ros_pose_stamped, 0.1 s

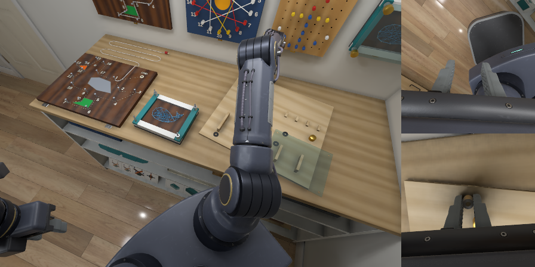R 444 -697 25, 7 -12 -99, -84 -55 0, 15. L 253 199 221, 0 0 -100, -34 -94 0, 40. Base. Head -36 58. Camera 28 -42 690, 43 -31 -85, -59 -81 0
right_pose: {position: {x: 0.4443, y: -0.6968, z: 0.0248}, orientation: {x: 0.877, y: -0.475, z: 0.060, w: 0.034}}
right_gripper: {position: 0.0151}
left_pose: {position: {x: 0.2534, y: 0.1987, z: 0.2215}, orientation: {x: -0.985, y: 0.172, z: 0.001, w: 0.001}}
left_gripper: {position: 0.0403}
base: {forward: 0.0000, left: 0.0000, turn_left: 0.000}
head: {pan: -0.627, tilt: 1.015}

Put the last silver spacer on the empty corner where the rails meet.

right_pose: {position: {x: 0.4459, y: -0.6933, z: 0.0264}, orientation: {x: 0.877, y: -0.475, z: 0.063, w: 0.034}}
right_gripper: {position: 0.0093}
left_pose: {position: {x: 0.2535, y: 0.1985, z: 0.2215}, orientation: {x: -0.985, y: 0.172, z: 0.001, w: 0.001}}
head: {pan: -0.625, tilt: 1.015}
